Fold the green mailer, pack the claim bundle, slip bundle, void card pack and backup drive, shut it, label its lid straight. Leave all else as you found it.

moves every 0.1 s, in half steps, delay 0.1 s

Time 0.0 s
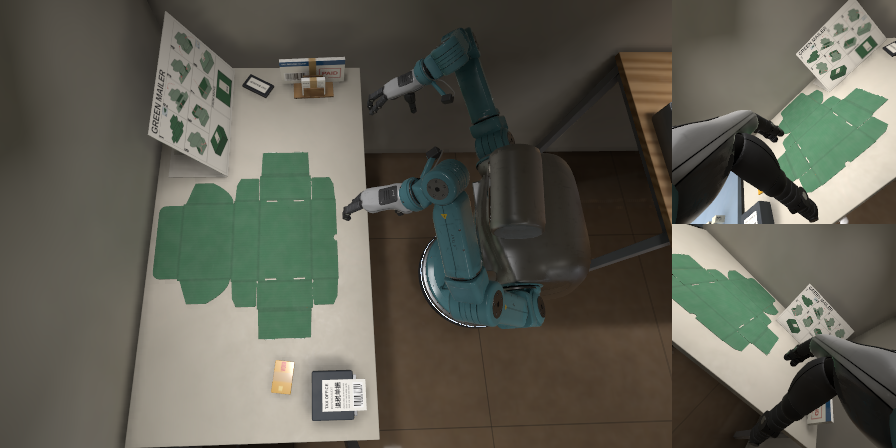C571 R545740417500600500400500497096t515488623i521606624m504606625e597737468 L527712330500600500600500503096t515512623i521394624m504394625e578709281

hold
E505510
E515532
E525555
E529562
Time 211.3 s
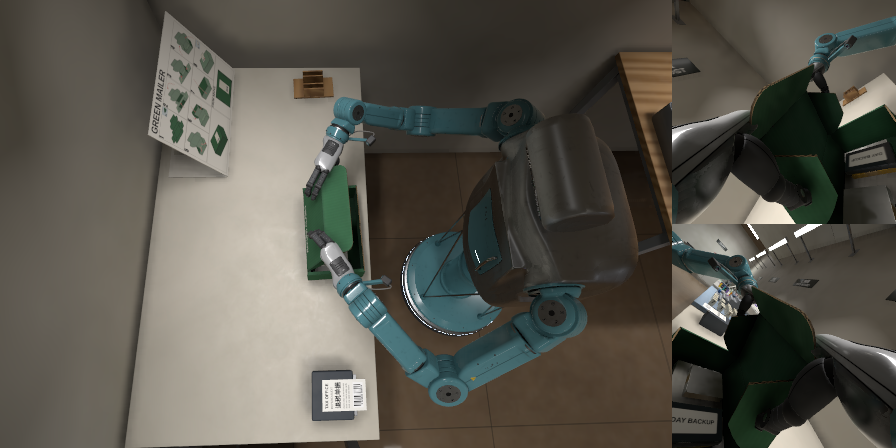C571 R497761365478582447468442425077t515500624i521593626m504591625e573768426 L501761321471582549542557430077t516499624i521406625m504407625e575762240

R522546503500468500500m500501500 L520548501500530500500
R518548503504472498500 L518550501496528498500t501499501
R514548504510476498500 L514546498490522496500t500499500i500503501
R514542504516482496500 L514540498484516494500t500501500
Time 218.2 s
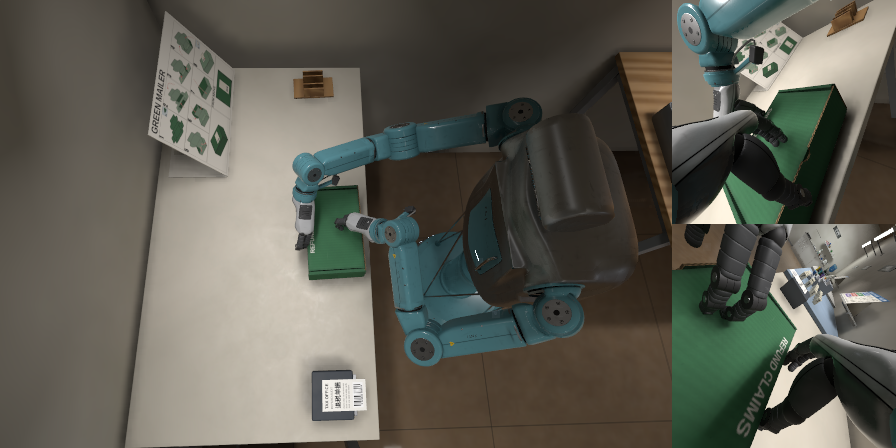C571 R482785342479598499501499400078t516500625i521593625m504593625e552746396 L523780340500600500590500456077t515499625i522408626m504405625e562757262

Lm500504501
R500494500t499501500i500496500m500497500 L500498496t500499500i500501500m500505501
R502460502t499507500i500491500m500492500 L499470478t500493500i500507500m500509501
R506424504t500511500i500487500m500488500 L497444456t500489500i500510500m500512500
R522412515t500510500i500487500m500488500 L498454428t500490500i500510500m500512500
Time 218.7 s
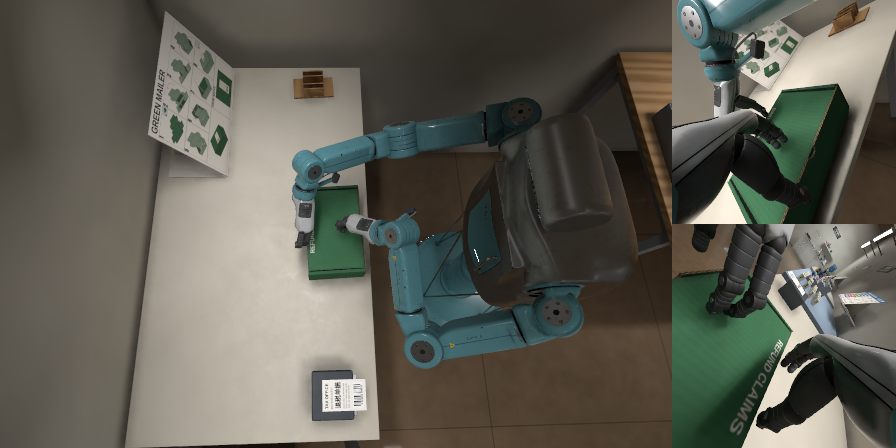C571 R482777342479598499501499400064t515506625i521585625m504586625e551744397 L523774335500600500590500456064t515493625i522414626m504414626e561755259

R537420525t500510500i500489500m500489500 L497482404t500490500i500510500m500512500
R547430533t500509500i500495500m500495500 L495498394t500490500i500511500m500512500
R551440536t500499500i500499500m500499500 L497500392t500491500i500507500m500506500e543490405
R535464525t500504499i500495499m500497499 L497500392t500492500i500507500m500505500
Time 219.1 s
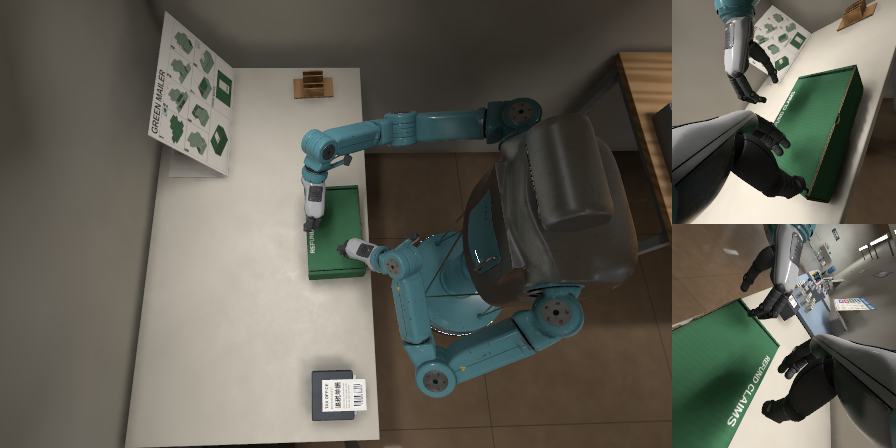C571 R491761349478598499501499400045t515516625i521575625m504576625e552744407 L522772314500600500590500456039t515481625i521426626m504428626e568754241

R514488510t500501500i500499500m500498500 L497500392t500497500m500502500
Rt500505500 L497502392i500503499
Rt500507499i500497500m500498500 L497500392t500498500
Rt500502500i500501500m499500500 L497500392
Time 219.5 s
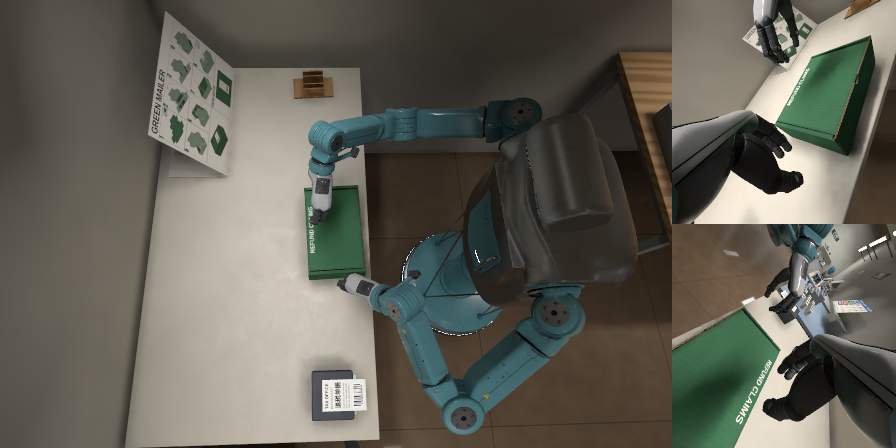C571 R493759350479598499501499400037t515521624i521572625m504574625e552745409 L522772287500600500590500456032t515477625i521431625m504430626e581750223

Ri500501500 L495500392
Rm500501500 L495500392
L497500400
L498500438
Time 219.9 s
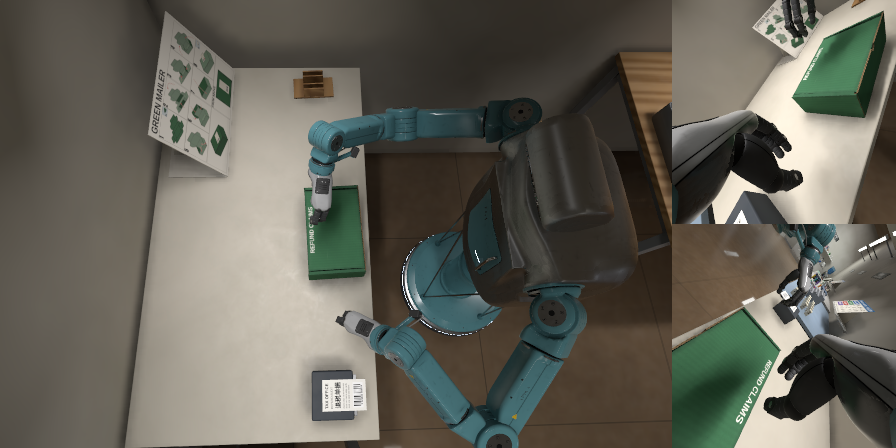C571 R493759350479598499501499400040t515520625i521574625m504574625e552744409 L521772267500600500590500456031t515476625i521430625m504430626e595744211

L499500478
hold
hold
hold
hold
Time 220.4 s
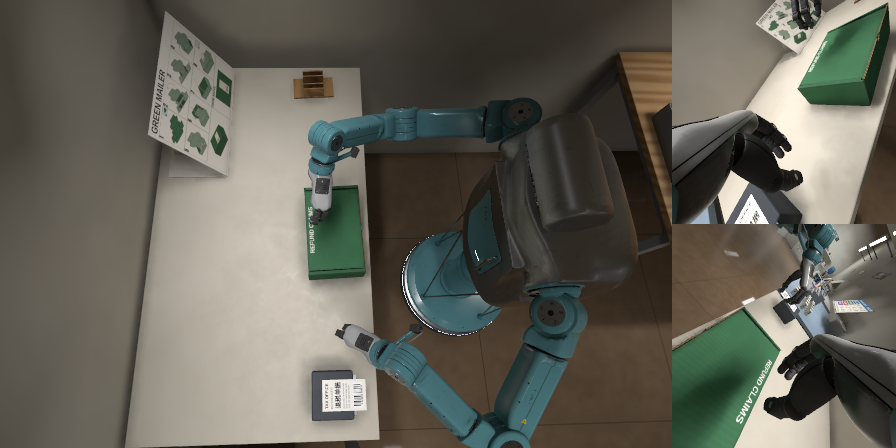C571 R493759350479598499501499400040t515520625i521574625m504574625e552744409 L521772265500600500590500456031t515476625i521430625m504430626e596743210

hold
L502502502
hold
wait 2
B500496501
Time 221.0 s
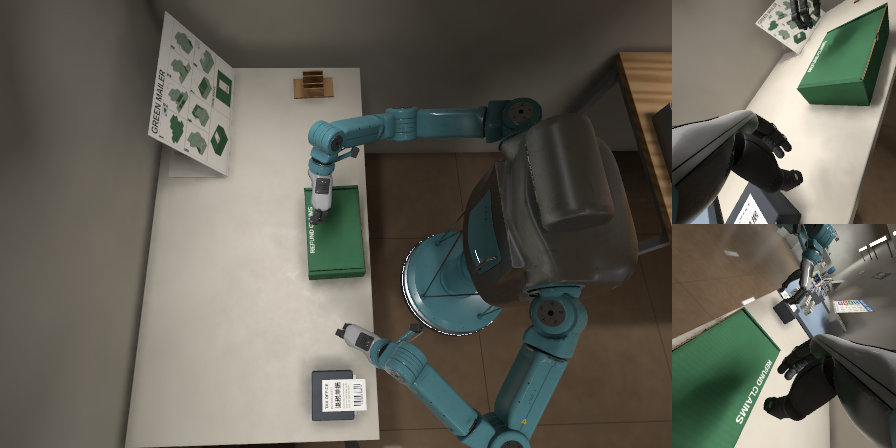C571 R493759350479598499501499400040t515520625i521574625m504574625e552744409 L521772265500600500590500456031t515476625i521430625m504430626e596743210

B497485503
B493471505
L502496506 B490458507
B489449508
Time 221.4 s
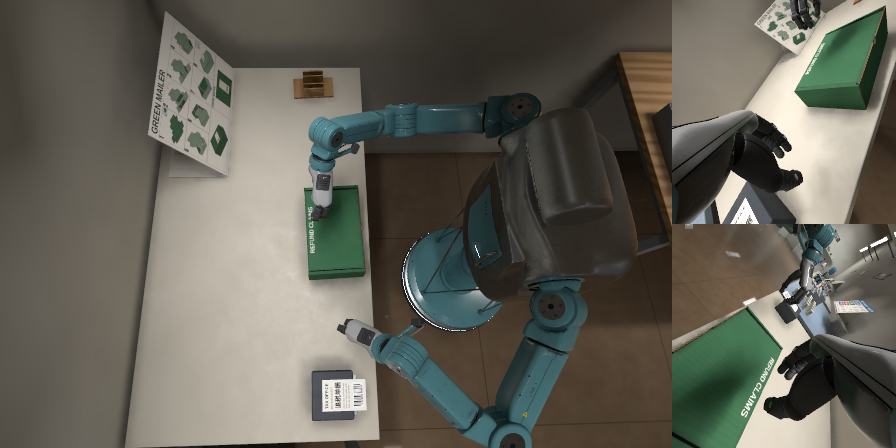C571 R495759359479598499502499400040t515520625i521574625m504574625e553744419 L524772275500600500590500457031t515476625i521430625m504430626e601743221

B489446509
B489450509
B490458507
B493469505
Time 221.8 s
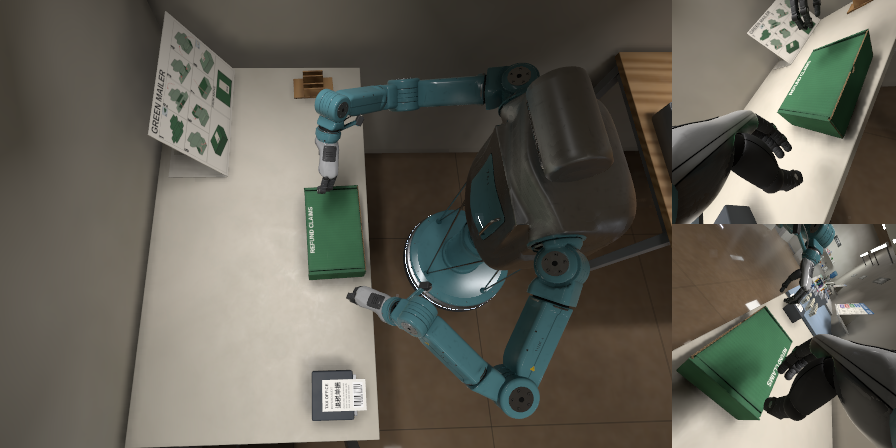C571 R498759377479598498505499400040t515520625i521574625m504574625e555744439 L529772293500600500591500459031t515476625i521430625m504430626e608743242

B496483503
hold
hold
hold
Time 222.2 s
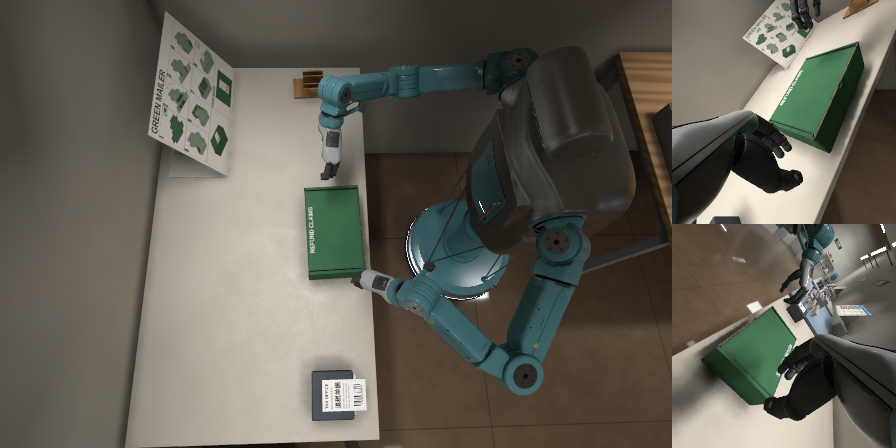C571 R499759382479598498506499400040t515520625i521574625m504574625e556744443 L531772298500600500592500460031t515476625i521430625m504430626e609743247

hold
hold
hold
hold
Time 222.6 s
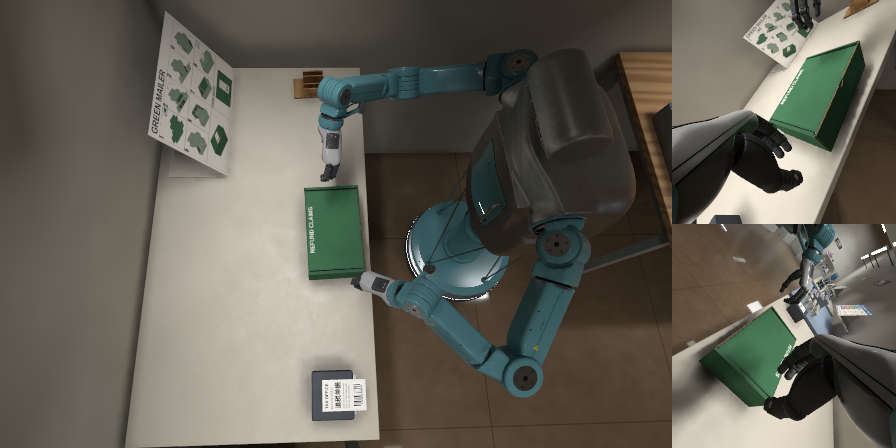C571 R499759382479598498506499400040t515520625i521574625m504574625e556744443 L531772298500600500592500460031t515476625i521430625m504430626e609743246

Le498512506
Le495534516
Le492552525
Le492558531
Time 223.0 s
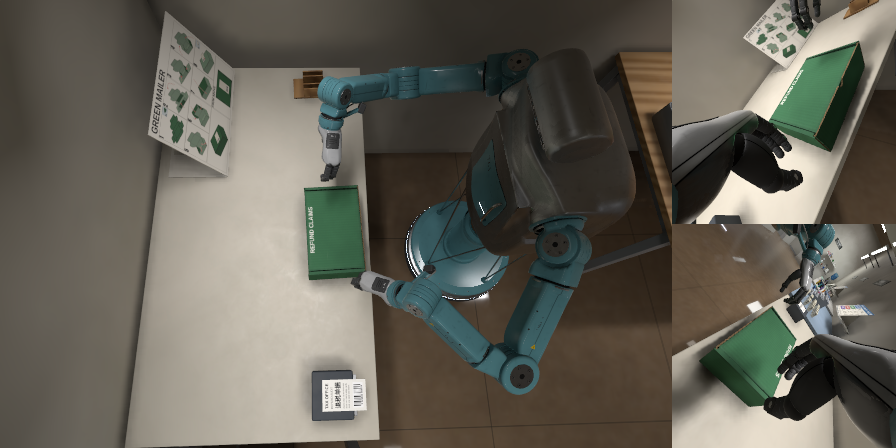C571 R499759382479598498506499400040t515520625i521574625m504574625e556744443 L531772298500600500592500460031t515476625i521430625m504430626e608749249

Le489560539
Le487562545
Le482560551
Le480556557
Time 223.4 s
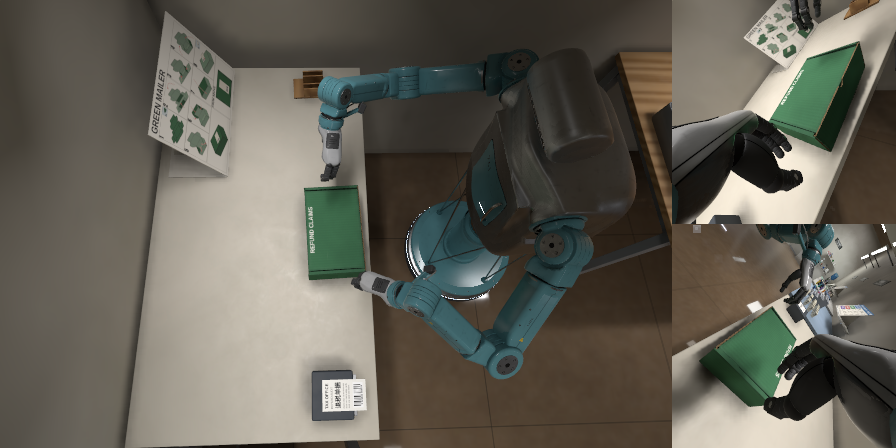C571 R499760382479598498506499400040t515520625i521574625m504574625e556745443 L531772298500600500592500460031t515476625i521430625m504430626e606763259

Le480550559
Le487532539
hold
hold
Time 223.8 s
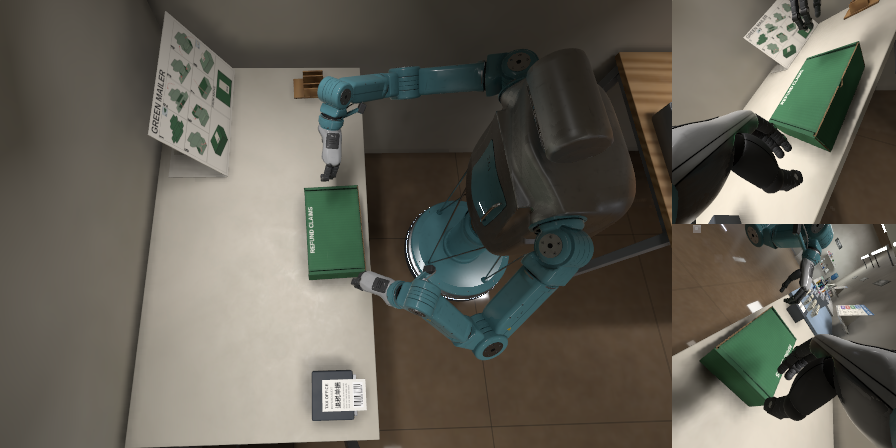C571 R499760382479598498505499400040t515520625i521574625m504574625e556744443 L531772298500600500592500460031t515476625i521430625m504430626e603770267

hold
L500500494500498502500
L505502458503492514500
L510504421506486529500
L513504403505484535500e595528485
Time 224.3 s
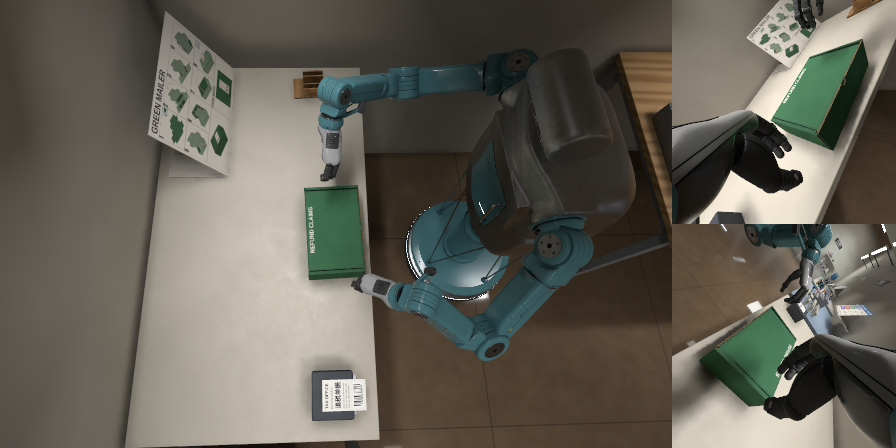C571 R499760382479598498505499400040t515520625i521574625m504574625e556744443 L531772292493600501593507464031t515476625i521430625m504430626e612772264

L513504403505484535500e590532501
L511504403507482535500e583532514
L512506401505482535500e573530522
L513506401505482535500
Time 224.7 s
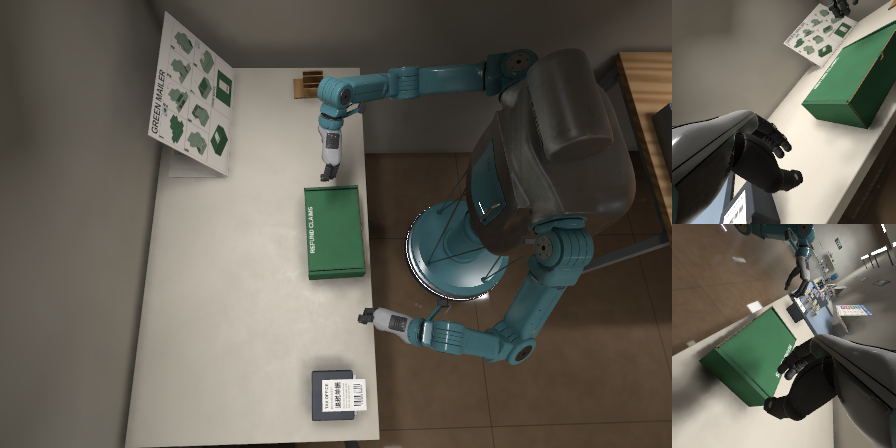C571 R499759382479598498506499400040t515520625i521574625m504574625e556744443 L533773271467594504591533477031t515476625i521430625m504430626e630778266

L513508403505482535500
L511508403505480535500
L511508403505480535500
L511508403505482535500e508520531
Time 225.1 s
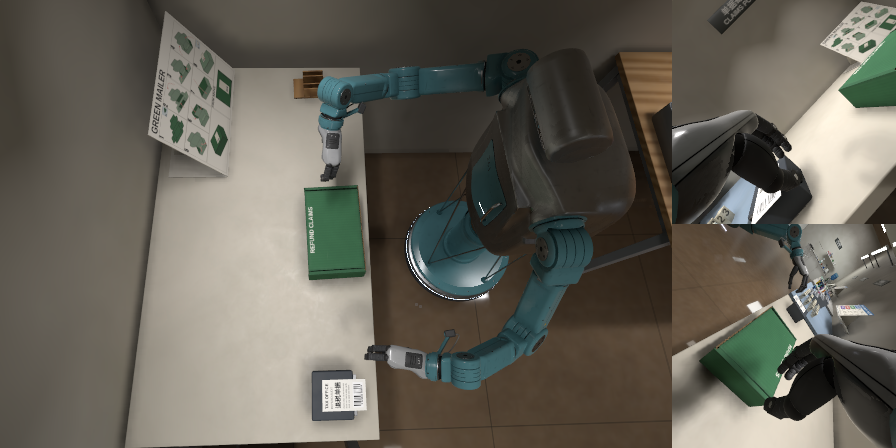C571 R499759382479598498506499400040t515520625i521574625m504574625e556744443 L535774250443582502582557491031t515476625i521430625m504430626e638783272

L509516408506482533500
L503544432504486524500
L497566460503492516500
L495548482
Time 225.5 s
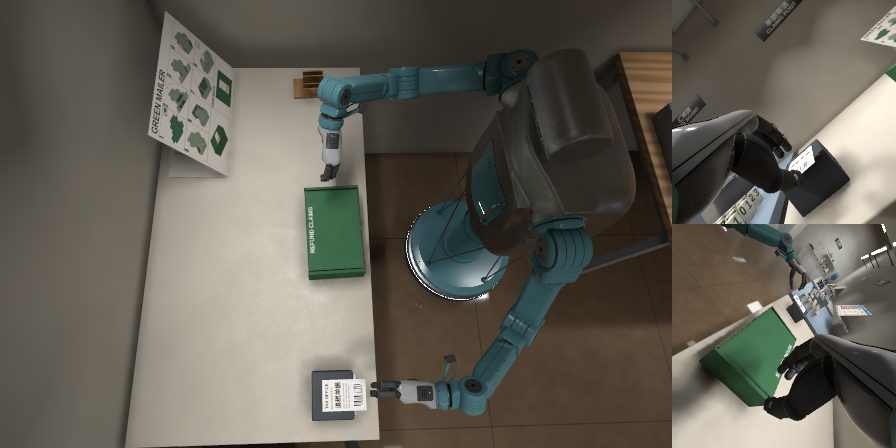C571 R499759382479598498506499400040t515520625i521574625m504574625e556744443 L536782232426568498568574502031t515476625i521430625m504430626e636787278

L496518496
hold
hold
L500500500
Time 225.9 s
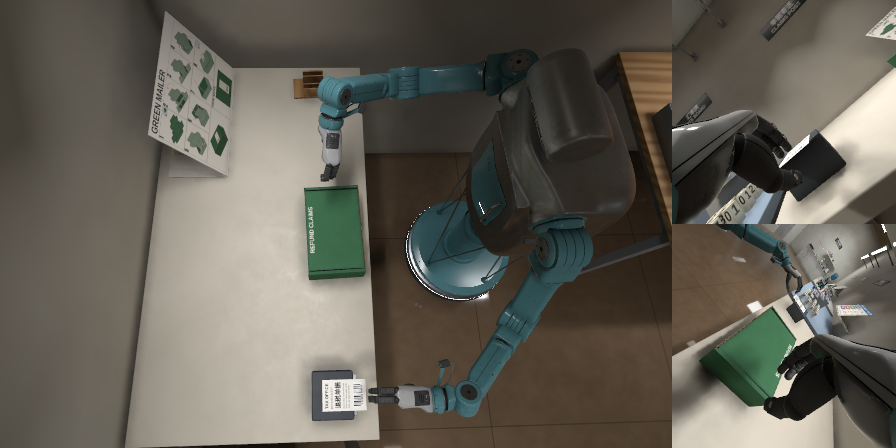C571 R499759382479598498506499400040t515520625i521574625m504574625e556744443 L535784231426567498567574502031t515476625i521430625m504430626e636787279

hold
L500500498
L500498498
L500498498
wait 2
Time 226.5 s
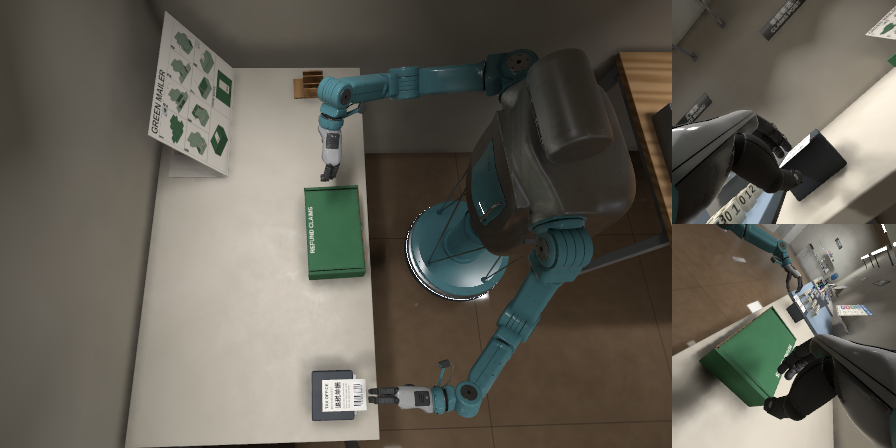C571 R499759382479598498506499400040t515520625i521574625m504574625e556744443 L535784231426567498567574502031t515476625i521430625m504430626e636787278

L486500499t500496500i500501501m500503500
L470502496t500494500i500503501m500506500
L464502495t500494500i500504501
L466500497t500494500i500506500m500506500
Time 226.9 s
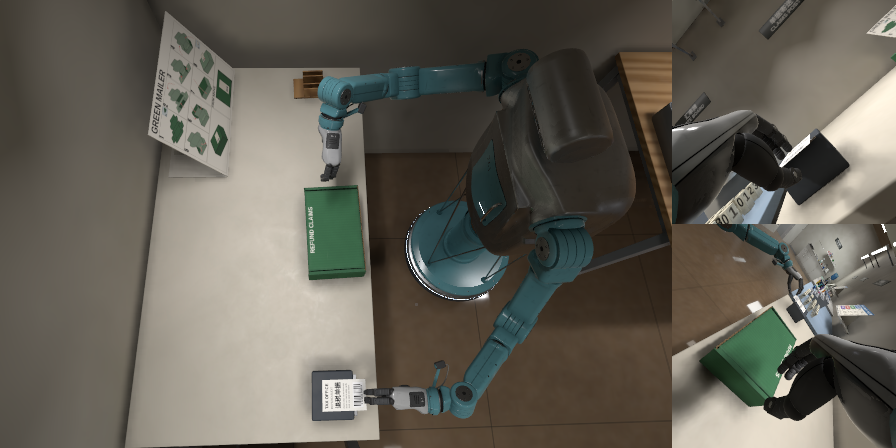C571 R499759382479598498505499400040t515520625i521574625m504574625e556744443 L529784230426567498567574502021t515470625i521433626m504435626e632786277

L468500498t500494500i500507500m500506500
L472502498t500494500i500507500m500506500
L484502499t500494499i500507499m500506499
Lt500494499i500508499m500506499
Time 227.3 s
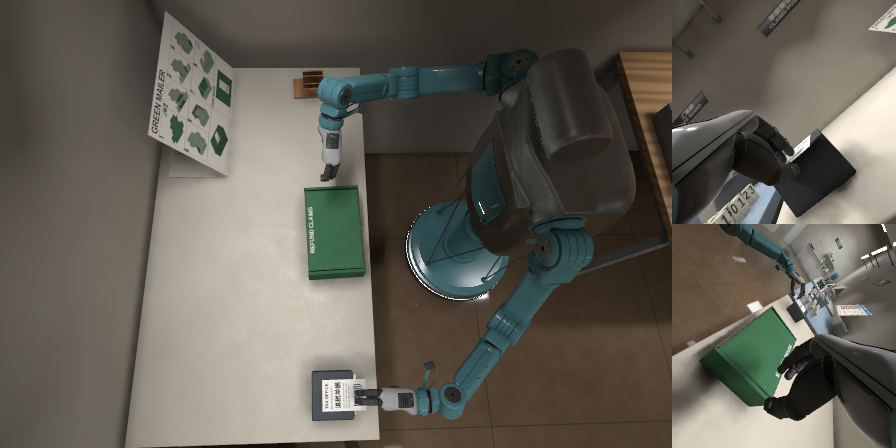C571 R499759382479598498506499400040t515520625i521574625m504574625e556744443 L525784230426567498567574502009t515465625i521441626m504441626e627785276

Lt500499500i500507500m500501500
Lt500498499i499502499m500502499
Lt501492497i499504497m500503498
Lt501486495i499506496m500504498
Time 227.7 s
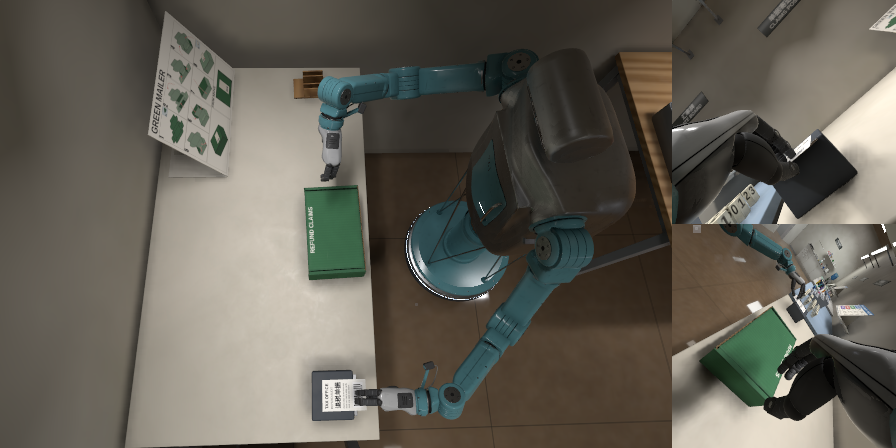C571 R499759382479598498506499400040t515520625i521574625m504574625e556744443 L525784230426567498567574502005t515463624i521444625m504442625e627785276

Li499507497
Lt501491497i499508497m500506497
Lt501494498
hold
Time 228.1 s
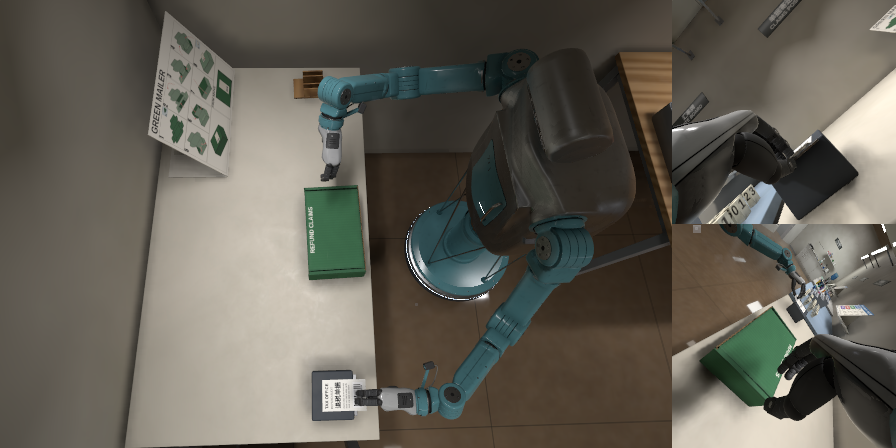C571 R499759382479598498505499400040t515520625i521574625m504574625e556744443 L525783230425567498567575502001t515459623i520444625m504442625e627785276

hold
L498500500i500508497
L498492500
L496484500
L494476500m501503499
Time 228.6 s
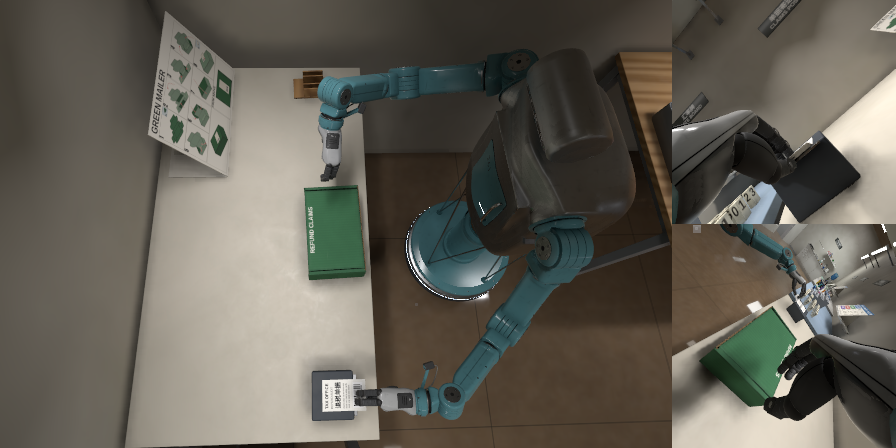C571 R499760382479598498506499400040t515520625i521574625m504574625e556744443 L524781230426567498567574502000t515458623i521446624m504446624e627784275

L492468499
L490464501t500494498i500505498m500501500
L486460501
L484454499
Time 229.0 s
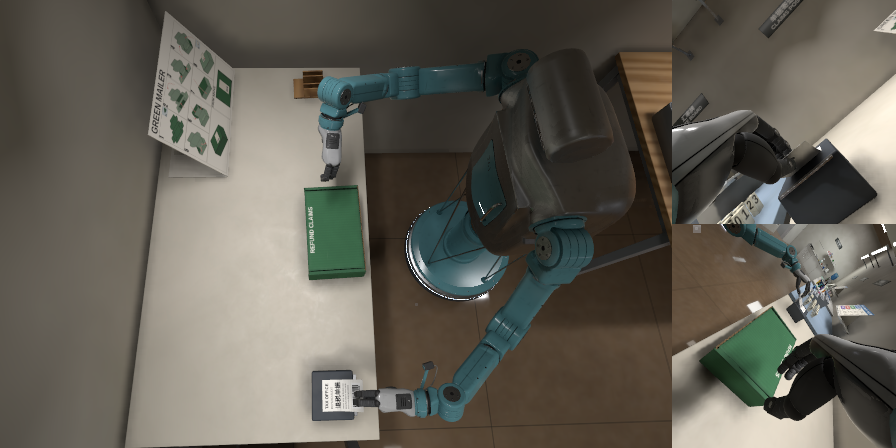C571 R499759382479598498506499400040t515520625i521574625m504574625e556744443 L522774230426567498567574502000t515458623i521447624m504445624e625782272

L482446499m500502499
L482438499
L488424501e478478478
L496418502
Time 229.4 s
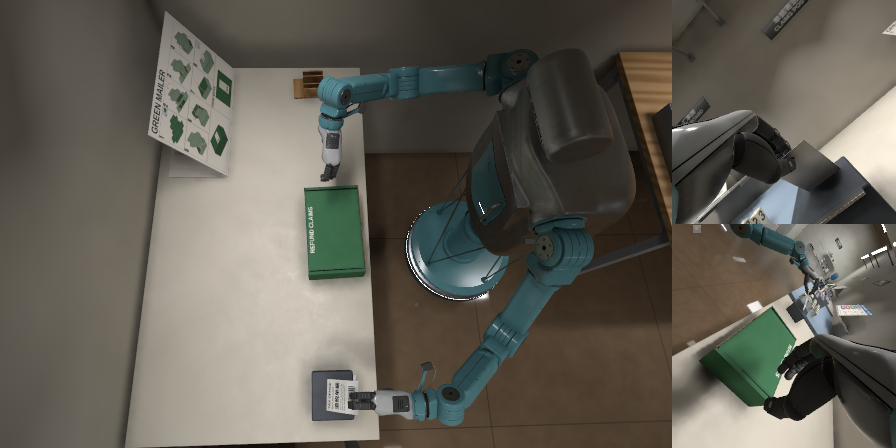C571 R499759382479598498506499400040t515520625i521574625m504574625e556744443 L518761230426567498567574502000t515458623i521447624m504445624e621778267

L500444500
hold
L500498500
hold
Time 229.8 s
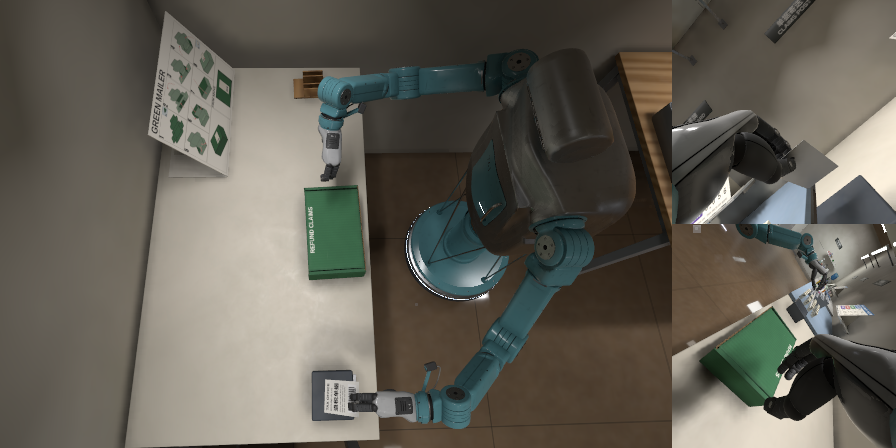C571 R499759382479598498506499400040t515520625i521574625m504574625e556744443 L518754230426567498567574502000t515458623i521447624m504445624e620776265

B499500500
B492500500
B483500500
B479499500
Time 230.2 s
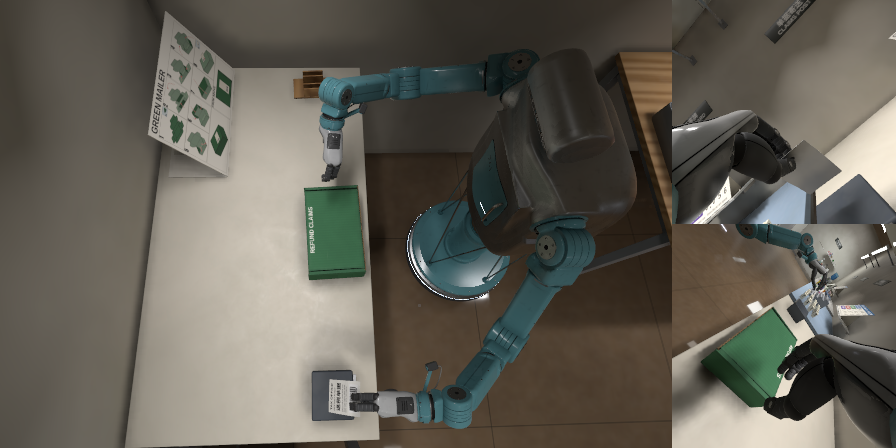C571 R502760382480598498505499400040t515520625i521574625m504574625e559744443 L522754230426567498567574502000t515458623i521447624m504445624e623776265

B486499500
L498502500
hold
hold
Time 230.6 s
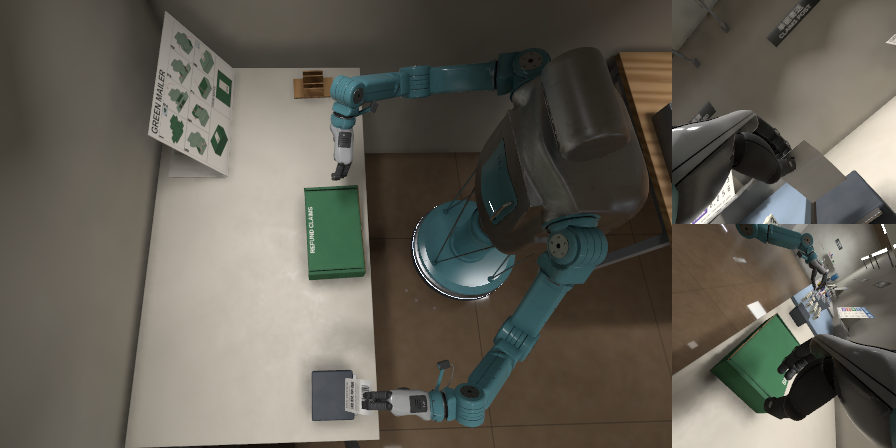C571 R506760382479598498505499400040t515520625i521574625m504574625e563745444 L525754230426567498567574502000t515458623i521447624m504445624e627776266

hold
hold
hold
R528504530498504498500 L491496543501498492500
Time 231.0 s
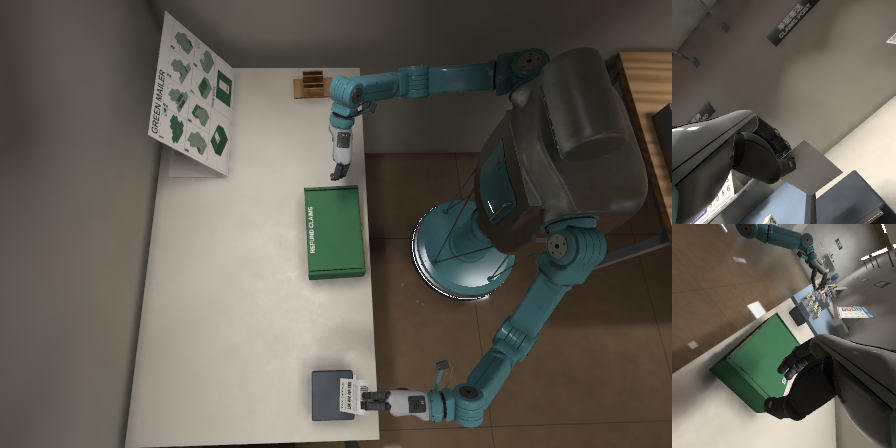C571 R506759383479598498505499400040t515520625i521574625m504574625e563744444 L525754230426567498567574502000t515458623i521447624m504445624e627776266

R558508561494510494500 L483492589501498484500
R569512575493512491500 L480488609501498482500e478512522
R569514571495512492500 L480490607501498482500e466510528
R569514569495512492500 L478492603501498482500
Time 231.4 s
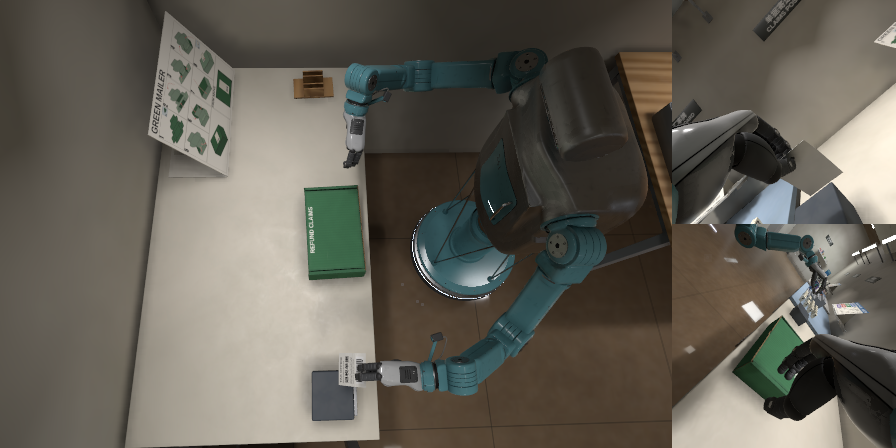C571 R521762398483599495496494400040t515520625i521574625m504574625e571754459 L521752254436577497577564504000t515458623i521447624m504445624e623778270

R569512571495512490500 L480492605501498482500m500503499
R569512573495510490500 L480490607501498482500
R569512573495510492500 L478492607501498482500
R569512571495512492500 L480494605501498486500i499505498
